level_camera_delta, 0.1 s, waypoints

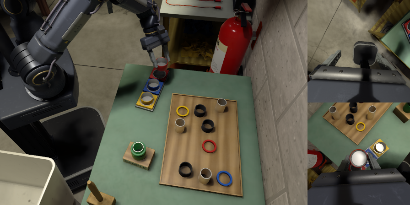R 29 720 753, 29 86 -41, -82 0 -57, 54. L -227 627 1044, 0 100 0, 43 0 -90, 110. Base. Camera 870, 0 80 60, 100 1 0

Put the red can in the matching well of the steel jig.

R493532540500500500497 L500500500 B500500500
